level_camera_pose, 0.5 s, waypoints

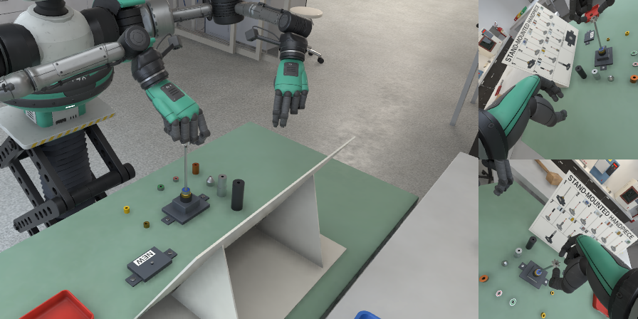R -83 471 775, 4 100 6, 84 0 -55, 15, tips 17 25 106, 17 69 108, 6 43 74, -10 41 66, -22 39 59. L 128 481 927, 0 100 -1, 8 1 100, 27, tips 15 -26 124, 24 -68 126, 7 -67 125, -10 -40 66, -22 -39 60. Base. Camera 656, 3 55 84, 100 -6 0
R479618444504600506584500445015t500500500i500500500m500500500r500500500l500500500 L532620482500600499508501600027t500500500i500500500m500500500r500500500l500500500 B500500500

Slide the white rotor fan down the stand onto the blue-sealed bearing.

R479617444503600506577502436006t500505500i501490500
